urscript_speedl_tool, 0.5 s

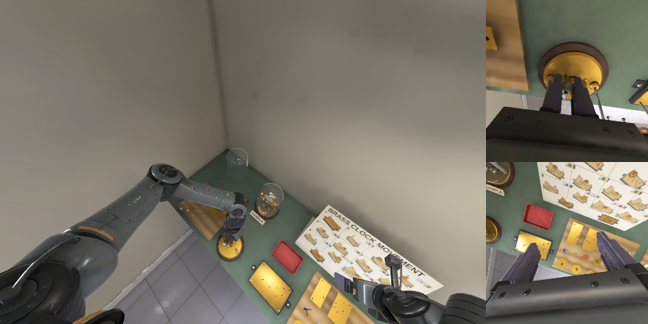R 342 619 -4, 6 97 25, 97 0 -22, 94. L -60 902 184, -13 98 -15, 73 -1 -69, 19. Base. Camera 966, 0 81 59, 100 0 0

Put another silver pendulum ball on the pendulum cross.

speedl(in_tool([0.000, 0.000, 0.000, 0.00, 0.00, 0.00]), a=5) # right
rq_move(0) # right
speedl(in_tool([0.006, 0.000, 0.031, 0.00, 0.00, 0.00]), a=5) # left
rq_move(254) # left
set_base([0.000, 0.000, 0.000])
